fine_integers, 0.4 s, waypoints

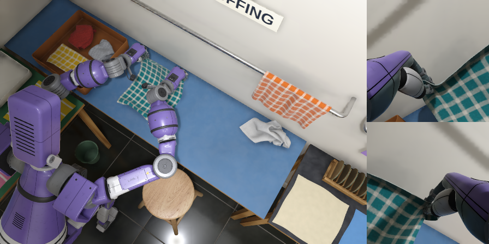R 753 -225 913, 45 -4 -89, 89 -8 45, 0, tips 14 47 124, 22 53 126, 3 49 127, -12 47 121. L 770 -29 913, 45 -4 -89, -89 7 -45, 0, tips 15 -43 124, 22 -51 126, 4 -47 125, -13 -47 121. Base. Camera 159 -567 2126, 31 17 -93, 49 -87 1
75302,-22524,91258,20343,18690,4436,0,1439,4691,12402,2235,5275,12621,268,4926,12689,-1237,4719,12114,76984,-2900,91288,-18895,20474,-4905,0,1520,-4283,12405,2186,-5073,12580,446,-4663,12500,-1270,-4699,12146,0,0,0

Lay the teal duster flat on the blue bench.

78532,-22852,88042,20643,18991,4039,0,2010,8162,10272,1829,2888,11369,528,3511,11896,-1235,4800,12110,80157,-3162,88021,-19124,20774,-4415,0,1988,-7943,10284,1776,-2604,11294,511,-3565,11844,-1269,-4767,12145,-1,-4,-3
